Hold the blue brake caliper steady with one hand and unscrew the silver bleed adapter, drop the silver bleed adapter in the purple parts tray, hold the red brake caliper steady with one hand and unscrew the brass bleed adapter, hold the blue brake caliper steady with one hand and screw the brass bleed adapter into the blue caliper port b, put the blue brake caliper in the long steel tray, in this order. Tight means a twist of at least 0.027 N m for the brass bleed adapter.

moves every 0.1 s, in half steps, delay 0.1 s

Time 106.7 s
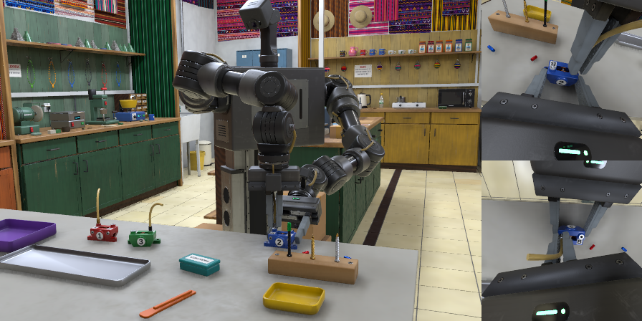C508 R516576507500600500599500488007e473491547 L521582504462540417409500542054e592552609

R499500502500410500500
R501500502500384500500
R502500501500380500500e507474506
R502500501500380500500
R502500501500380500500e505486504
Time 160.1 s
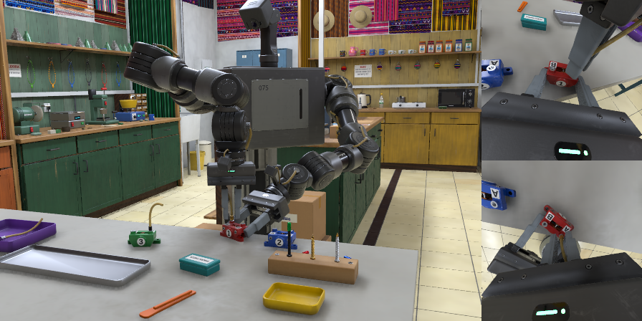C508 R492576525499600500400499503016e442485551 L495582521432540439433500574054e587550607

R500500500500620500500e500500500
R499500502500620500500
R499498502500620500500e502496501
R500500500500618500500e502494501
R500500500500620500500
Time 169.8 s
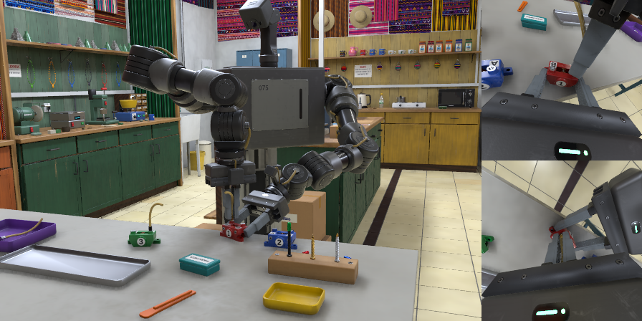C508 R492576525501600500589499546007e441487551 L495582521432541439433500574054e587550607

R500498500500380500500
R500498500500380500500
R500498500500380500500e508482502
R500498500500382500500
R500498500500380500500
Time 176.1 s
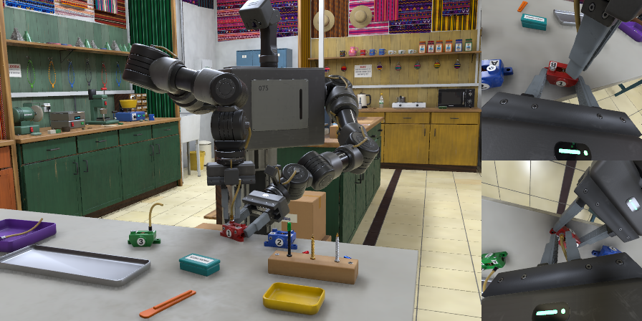C508 R492575525500600500600500507016e441486552 L495582521432540439433500574054e587550607

hold
R500500500
hold
hold
R500500500500476500500
R500500500500430500500
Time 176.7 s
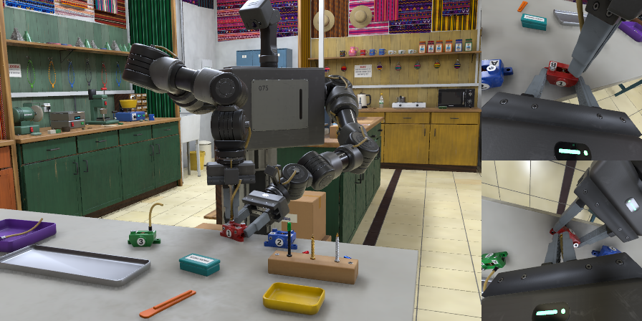C508 R492575525500600500600500507007e441486552 L495582521432540439433500574054e587550607

R500500500500396500500e506484502
R500500500500382500500
R500500500500382500500
R500500500500378500500e508482502
R500500500500380500500
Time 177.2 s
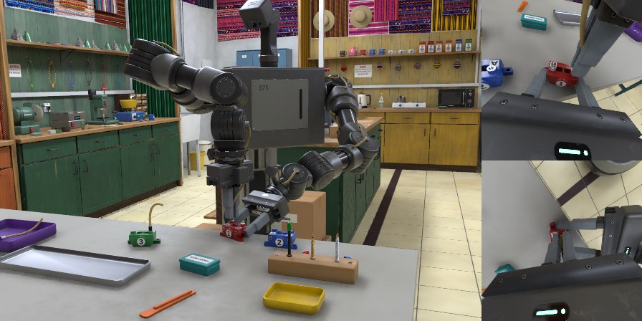C508 R492575525501600500563499577007e442483552 L495582521432541439433500574054e587550607

R500500500500382500500
R500500500500382500500e504500499
R500500500500380500500
R500500500500380500500
R500500500500380500500e502502499
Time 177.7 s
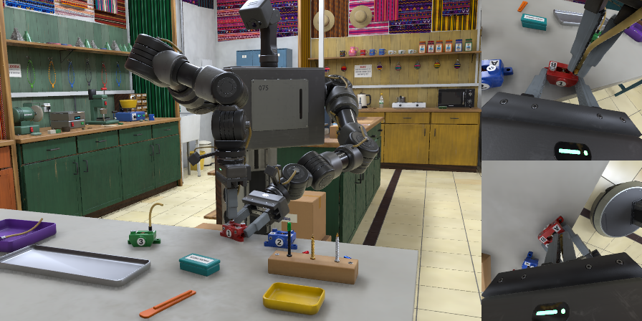C508 R492575525500600501464499593007e444480552 L495582521432540439433500574054e587550607

R500500500500380500500
R498500499500380500500
R498500499500380500500e498502499
R500500500500380500500
R500500500500380500500e496508499
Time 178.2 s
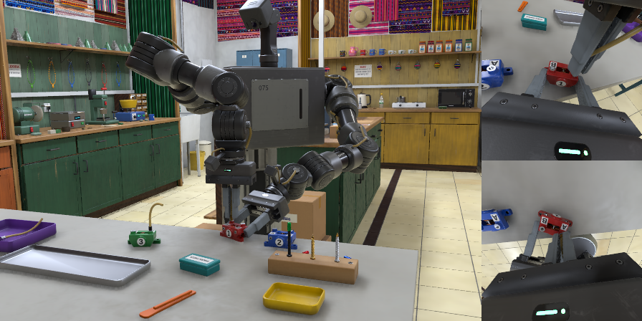C508 R492575525499600501401499516007e444480552 L495582521432541439433500574054e587549607

R500500500498382499500
R500500500500380500500
R500500500500378500500e500500500
R500500500500380500500
R500500500500380500500
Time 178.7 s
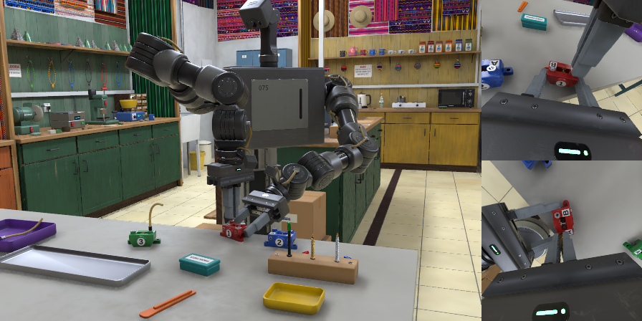C508 R492575525499600500436499423007e444480552 L495582521432540439433500574054e587550607

R500500500500380500500e496502501
R500500500500380500500
R500500500500380500500
R500500500500380500500e498502499
R500498500500404500500
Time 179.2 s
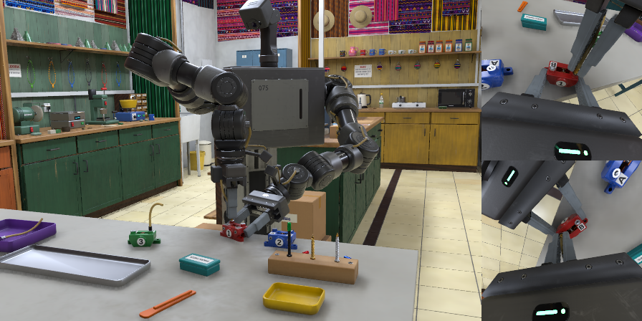C508 R492575525500600499534499406007e443480552 L495582521432540439433500574054e587550607

R500496500500450500500
R500494500
hold
hold
hold
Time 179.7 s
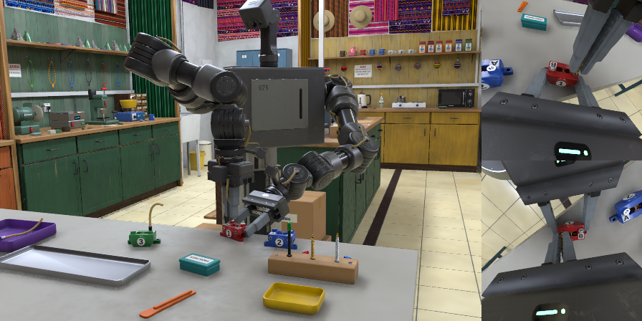C508 R492574525500600499571499429007e443480552 L495582521432540439433500574054e587550607

R502492501
R505484497 L500500500500500500526
R520478489
R536476477
R559482461
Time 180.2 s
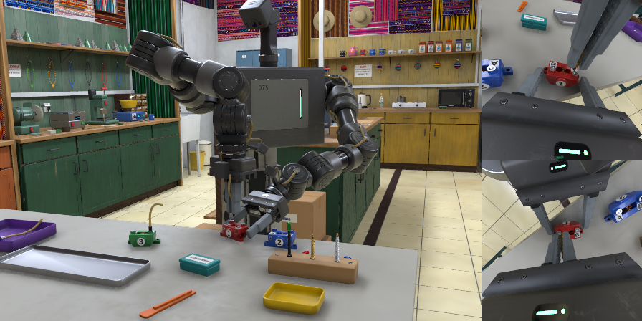C508 R494571523501600499571499429007e444478552 L495582521432540439433500574078e587550607

R577490449 L504498501
R589498443 L510496509
R592500441 L520492516
R589498444 L538486528500498500500e552520513
R579498450 L551480533500496500500
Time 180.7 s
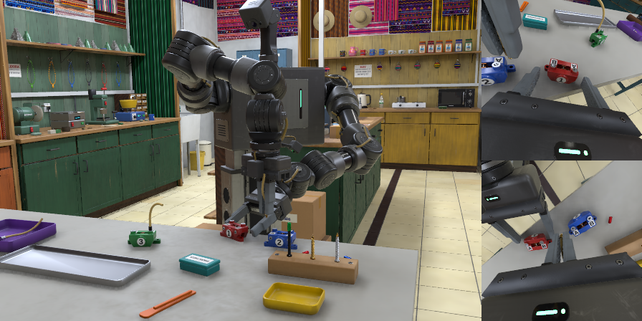C508 R514569510500600500571500429007e467479549 L498581523432540439433500574080e590550608

R559498463 L561482528500490500500
R536500475 L563484512500482500500
R516500488 L563490491500472500500
L560492478500466500500
L558496471500464500500
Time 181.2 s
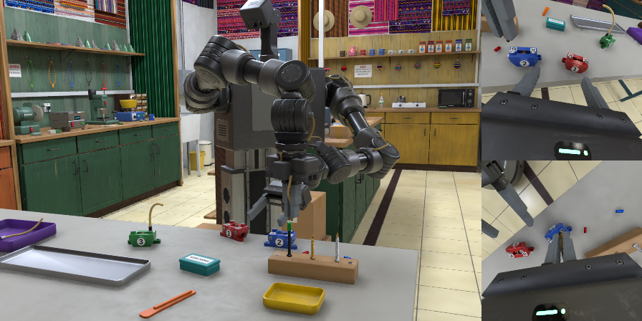C508 R525569503500600499571499429007e486483550 L513578526442540429422500563080e605555612

R500500500 L557496469500466500500
L547500466500470500500
L535502464500476500500
L518504468498484499500
L505502476498492499500
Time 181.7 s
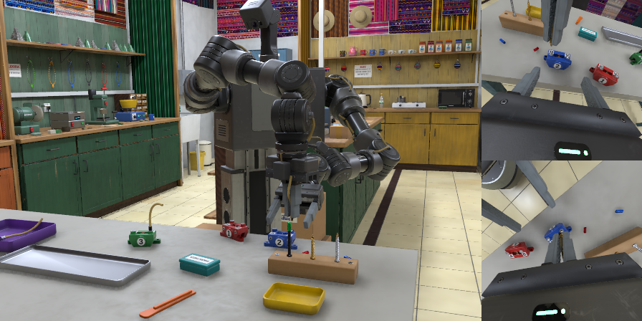C508 R525569503500600499571499429007e486483550 L525578517462541417409500542080e605557613

L499502487
hold
hold
hold
L497502495
L494506486
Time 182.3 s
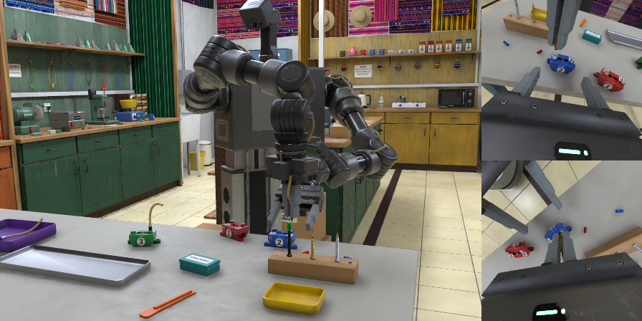C508 R525569503500600499571499429007e486483550 L525578515464540416408500540080e603556612

L490510476
L489514468
L486516463
L486514463
L489510472
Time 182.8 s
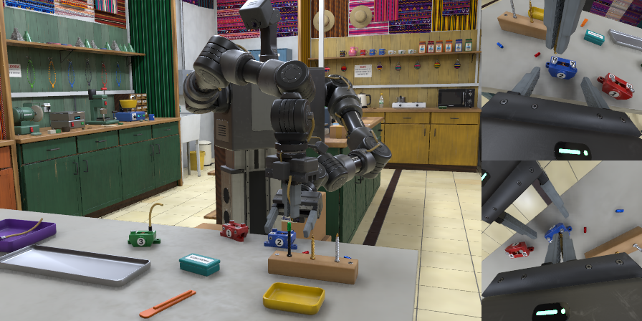C508 R525569503500600499571499429007e486483550 L523581508464540416408500540080e597554610

L495506482
hold
L499500498
hold
L500500500500500500460
